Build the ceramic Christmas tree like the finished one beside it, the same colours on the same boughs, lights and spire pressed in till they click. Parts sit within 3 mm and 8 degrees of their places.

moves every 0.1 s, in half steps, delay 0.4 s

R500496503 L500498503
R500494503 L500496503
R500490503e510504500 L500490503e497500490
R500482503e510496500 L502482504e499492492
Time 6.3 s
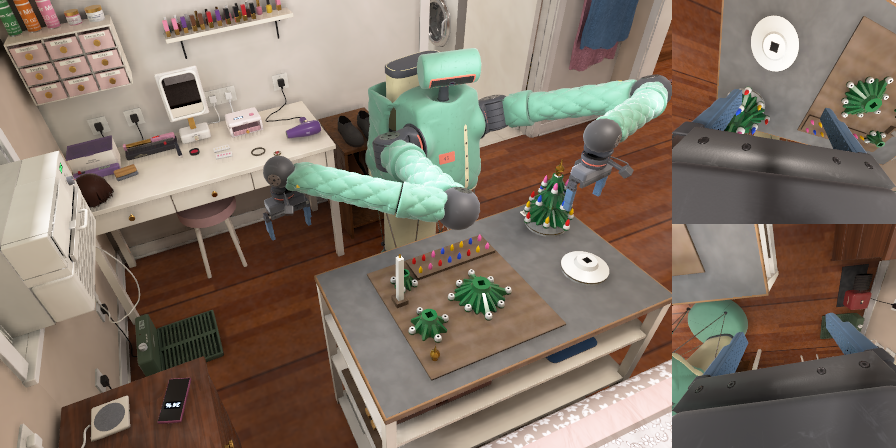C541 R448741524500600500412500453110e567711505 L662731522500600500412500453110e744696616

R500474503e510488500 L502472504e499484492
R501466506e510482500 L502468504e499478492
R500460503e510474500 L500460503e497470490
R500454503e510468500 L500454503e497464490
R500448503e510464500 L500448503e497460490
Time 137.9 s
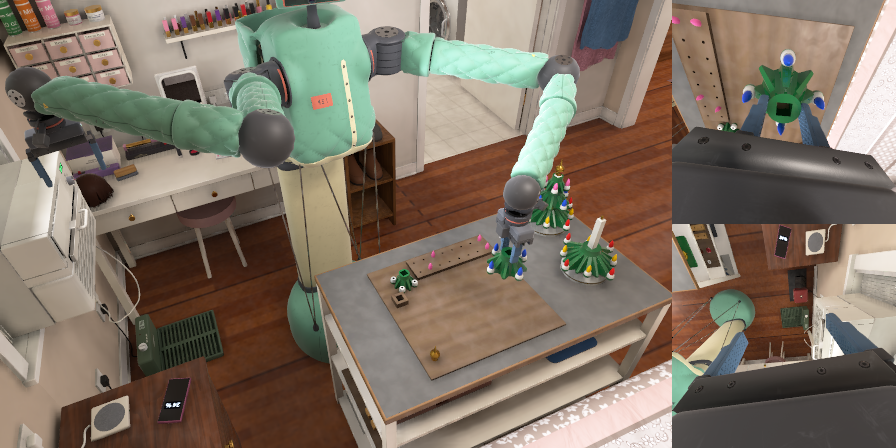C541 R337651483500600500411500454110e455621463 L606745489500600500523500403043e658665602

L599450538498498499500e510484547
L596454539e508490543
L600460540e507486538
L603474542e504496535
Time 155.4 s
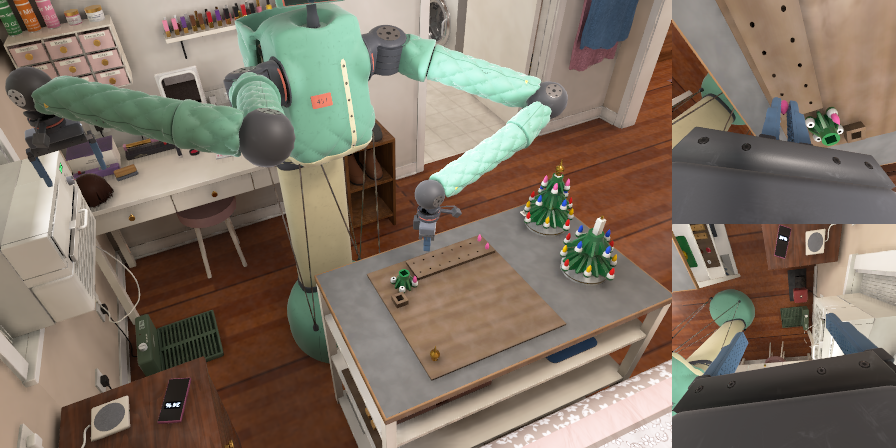C541 R337651483500600500411500454110e456621463 L552776531500600500476500403011e654687600

L429516458e445528429
L448530469e454532451
L473536483e472526474
L489528494
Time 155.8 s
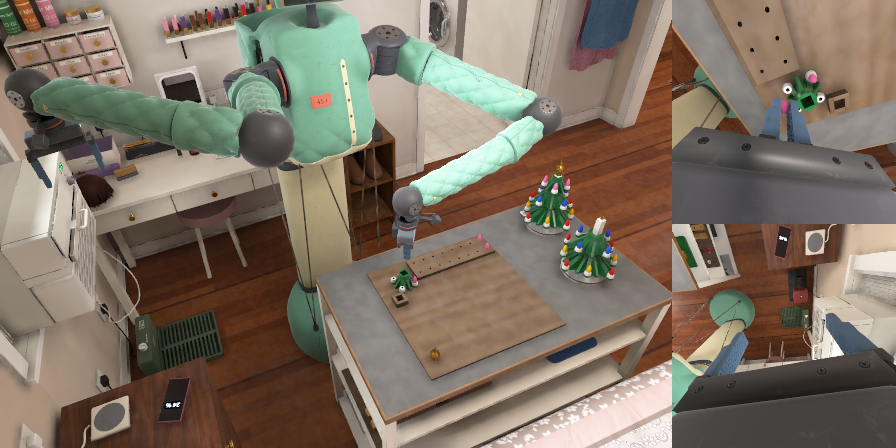C541 R337651482500600500411500454110e456621463 L534772518500600501477501403011e643688579

L499514502
hold
hold
hold
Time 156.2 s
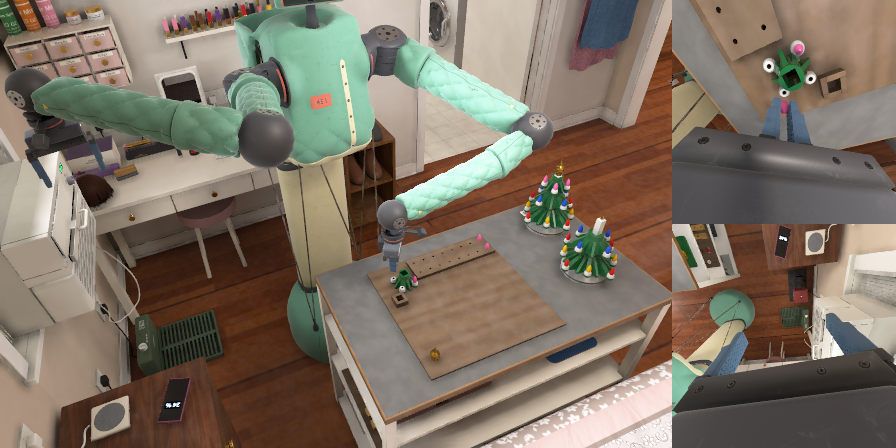C541 R337651482500600500411500454110e456621463 L525778513500600501477501403010e634694568

L502508501
L503520502
L502526504
L502524504
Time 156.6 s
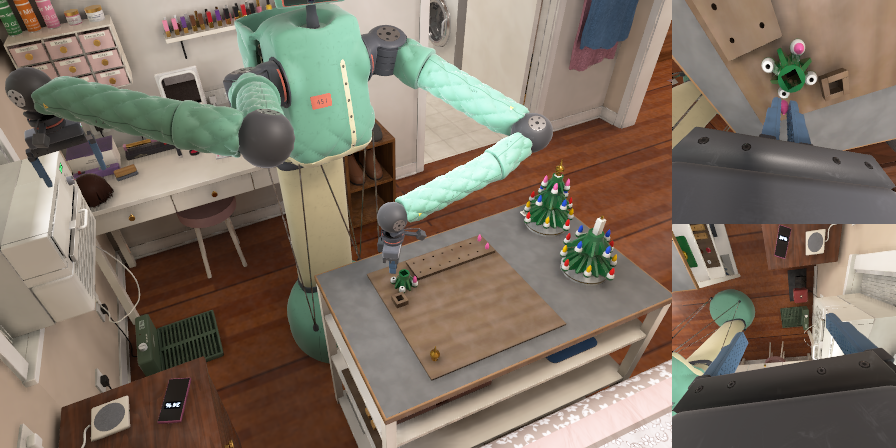C541 R337651483500600500411500454110e456621463 L524780512500600500477500403010e633695568

L500520503
L500518503
hold
L500504503
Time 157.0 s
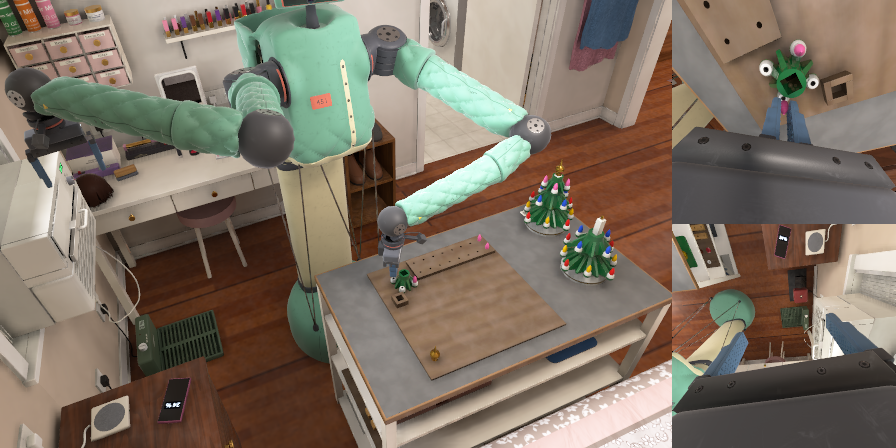C541 R337651482500600500411500454110e456621463 L525784512500600500476500403010e633697569

hold
hold
L500518503e495506496
L502532501
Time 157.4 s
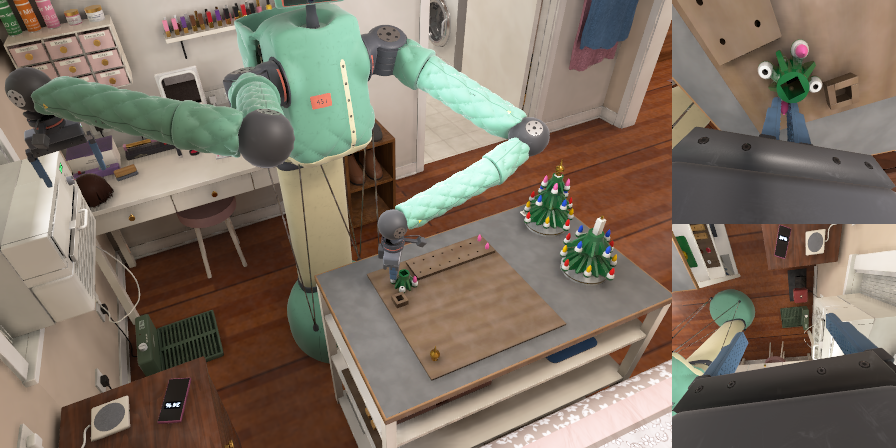C541 R337651483500600500411500454110e456621463 L525787512500600500476500403010e632699569

L502530501
L502522501
L502510501
L502500501500500500513
L500498503
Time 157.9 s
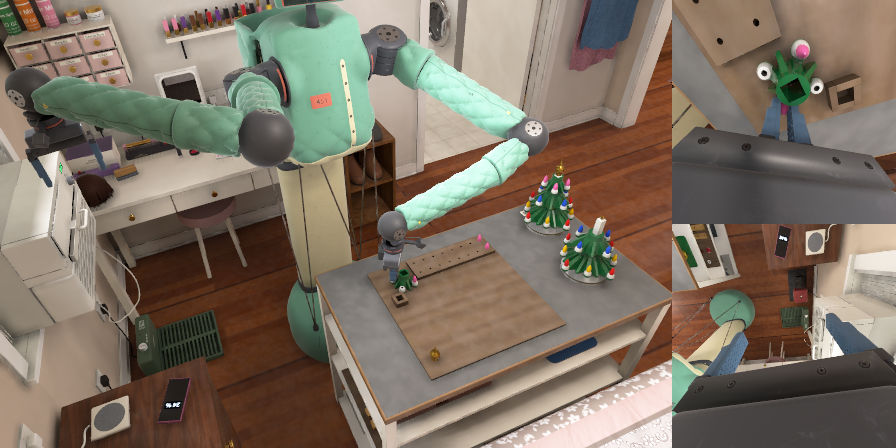C541 R337651483500600500411500454110e456621463 L525788512500600500476500403011e632699569

hold
L500496503
L500490503
L500472503
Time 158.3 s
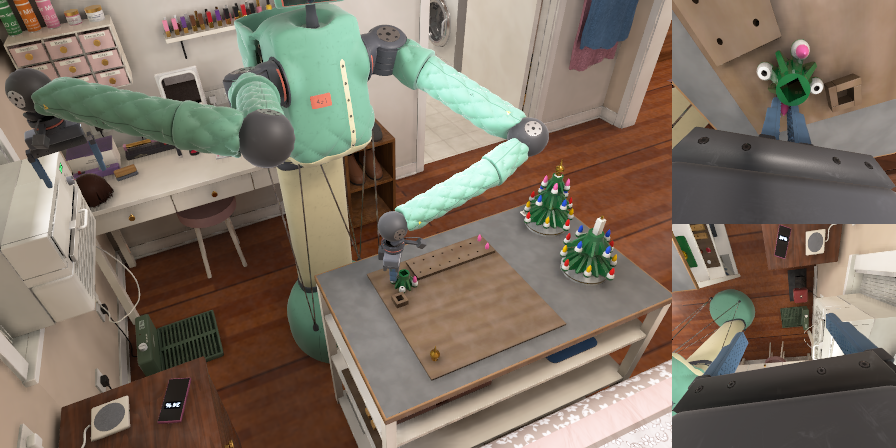C541 R337651482500600500411500454110e456621463 L525788512500600501476501403011e632700569

L504450505500502500500e508474496
L523426509500512500500e525450506
L546418519500522500500e542436524
L576438529500528500500e556442552
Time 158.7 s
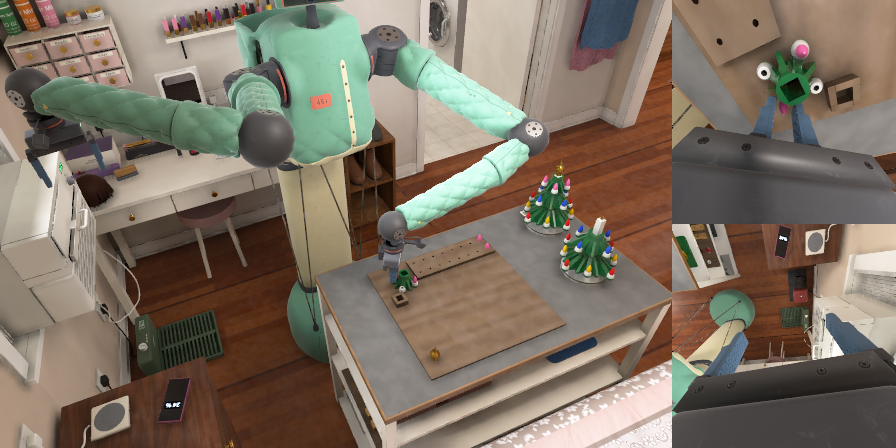C541 R337651483500600500411500454110e456621463 L525787512500600500476500403024e632700569

L593470536500530500500e562456574
L606492542500530500500e561462585
L606504542500528500500e556464586
L609512541502530501500
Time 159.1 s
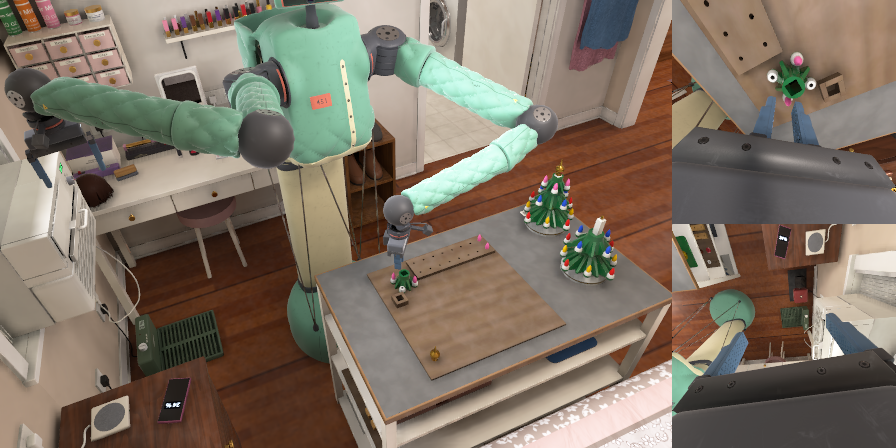C541 R337651482500600500411500454110e456621463 L531773514500600500467500406024e637690571

L609512538500530500500
L606512539500528500500e539474589
L609512541501530498500
L609512541501530498500
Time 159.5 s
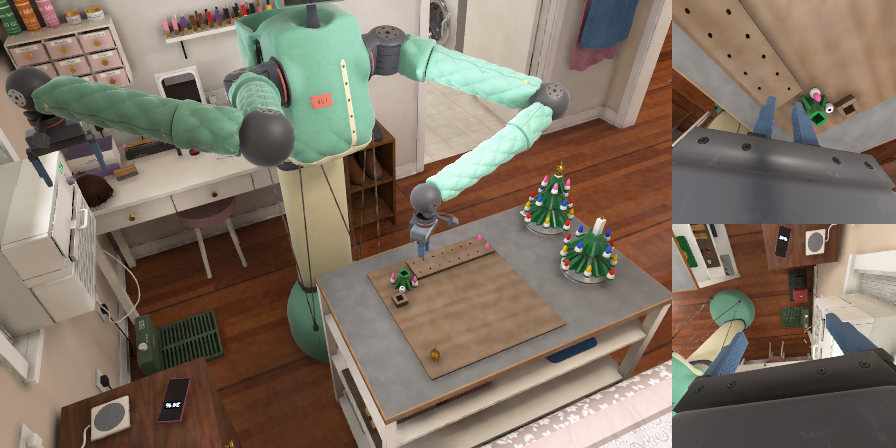C541 R337650483500600500411500454110e456621463 L549772521500600499450500414024e650682588

L605510540500530500500e526476586
L606512542500528500500e521476583
L606514539500528500500e516482579
L594518535500526500500e511488566
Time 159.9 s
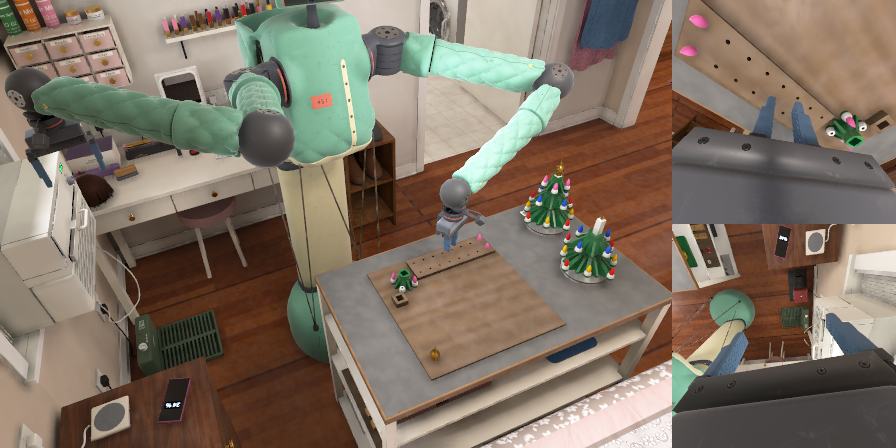C541 R337651483500600500411500454110e455621463 L574775530500600500430500428024e659676609

L580518530498524499500e508490553
L554518521500514497500
L530518513501506498500
L511510506
